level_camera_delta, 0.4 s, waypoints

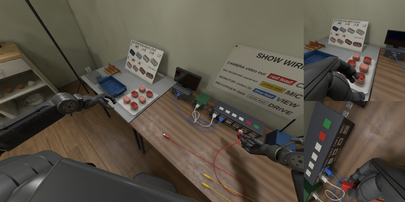R 467 519 210, -52 19 84, 32 95 -2, 4, tips 12 29 104, 20 45 106, 5 47 105, -8 34 48, -16 29 51. L -212 433 345, 66 75 -2, 1 -4 -100, 27, tips 12 -19 105, 20 -59 105, 5 -59 105, -8 -34 55, -18 -33 50. Base. Camera 637, 0 76 65, 100 0 0

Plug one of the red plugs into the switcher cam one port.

R565565510494527535496t508541472i493477487m498481487r500499501l501500500 L500500500499500500501t500500500m500499500r500500499l500500500 B500500500
